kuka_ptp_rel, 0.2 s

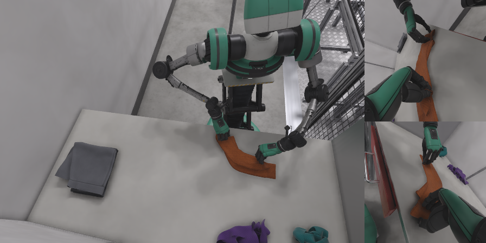R joints -19 67 -21 140 20 -50 38, 299 -176 856, 1 1 -100, 90 43 1, 29, tips 15 25 124, 21 70 126, 4 69 125, -12 68 122, -28 71 109. L joints 34 25 -43 92 69 -67 -75, 468 7 865, 31 -12 -94, 26 97 -4, 0, tips 14 -41 125, 23 -53 126, 4 -53 127, -13 -47 122, -27 -49 109. Torso joints 321. Base. Camera 818 -356 1950, -49 -4 -87, 5 100 -8

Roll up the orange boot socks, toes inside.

R: PTP_REL {A1 0.40, A2 -0.29, A3 -0.24, A4 -0.25, A5 0.14, A6 -0.08, A7 -0.29}
R: GRIP(21.1)
R: SET_thumb({thumb_x 0.1, thumb_y 2.7, thumb_z 0.0})
R: SET_index({index_x -0.1, index_y -4.1, index_z 0.6})
R: SET_middle({middle_x 0.0, middle_y -3.8, middle_z -0.3})
R: SET_ring({ring_x 0.0, ring_y -5.0, ring_z 0.0})
R: SET_little({little_x -0.1, little_y -4.1, little_z 0.0})
